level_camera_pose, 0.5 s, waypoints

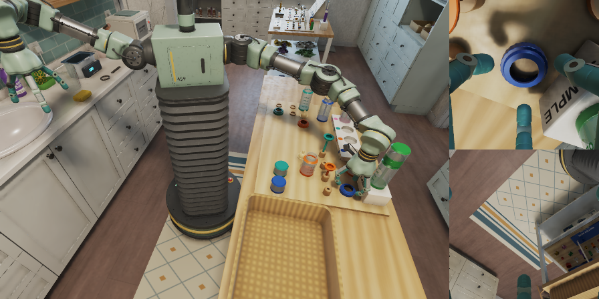R -580 387 663, 0 100 0, 99 0 12, 142, tips 0 -82 147, 71 41 147, -71 41 147. L 484 722 577, 0 100 0, 69 0 72, 67, tips 0 42 147, 36 -21 147, -36 -21 147. Base. Camera 780, 0 68 73, 100 0 0
R355597416500600500599500512142t500500500i500500500m500500500 L621680394500600500569500572067t500500500i500500500m500500500 B500500500

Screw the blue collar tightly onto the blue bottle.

L621688394500600500569500572068
